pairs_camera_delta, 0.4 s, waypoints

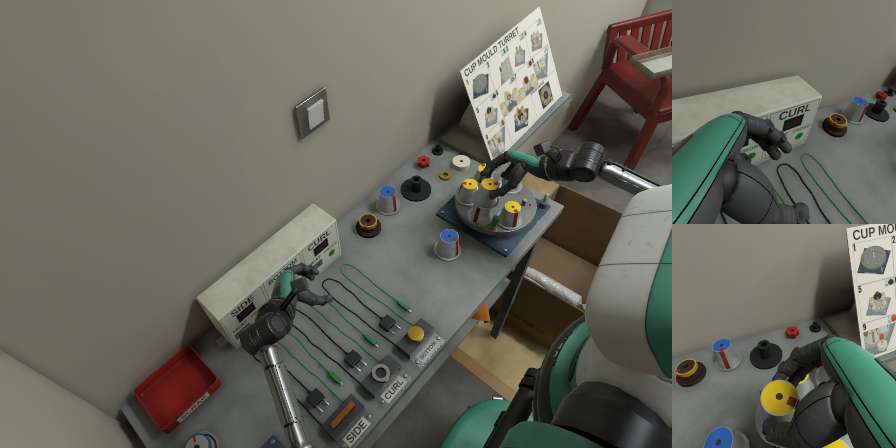R 364 -90 1081, -56 60 57, -17 -76 63, 35, tips 15 20 124, 24 69 125, 6 72 125, -10 43 56, -22 42 51. L -36 133 974, 68 13 72, 50 65 -58, 54, tips 15 -12 125, 24 -81 126, 7 -81 125, -10 -40 66, -22 -39 59. Base. Camera 1000, -10 -62 -78

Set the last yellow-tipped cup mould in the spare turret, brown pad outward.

R: position x=+114 y=-39 z=+26 rotation rx=+1.6 ry=+10.0 rz=+12.1 grip=-15 thumb thumb_x=+3 thumb_y=+31 thumb_z=-10 index index_x=-2 index_y=-15 index_z=-4 middle middle_x=+0 middle_y=-15 middle_z=-5 ring ring_x=+0 ring_y=+0 ring_z=+0 little little_x=+1 little_y=+0 little_z=+1 | L: position x=+0 y=+0 z=+0 rotation rx=-0.1 ry=-0.1 rz=+0.1 thumb thumb_x=+0 thumb_y=+1 thumb_z=+0 index index_x=+0 index_y=+0 index_z=+0 ring ring_x=+0 ring_y=+0 ring_z=+0 little little_x=+0 little_y=+0 little_z=-1 | base forward=+0 left=+0 turn_left=+0.0
